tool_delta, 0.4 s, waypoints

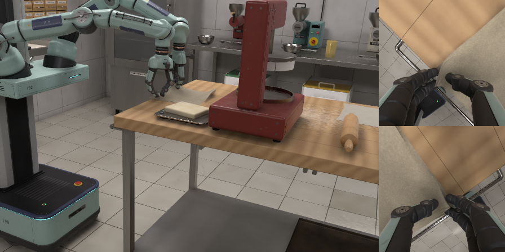R -120 474 1814, -5 100 -2, -91 -6 -40, 13, tips 0 -19 176, 15 17 178, -15 16 178. L -44 474 2002, -3 100 7, 42 8 -90, 15, tips 0 20 176, 15 -17 178, -15 -19 178. Camera 1384, 2 33 94, 100 -5 0

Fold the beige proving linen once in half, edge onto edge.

R500495498505500500487t500507500i500490500m500492500 L500505498495500500488t500494500i500508500m500506500
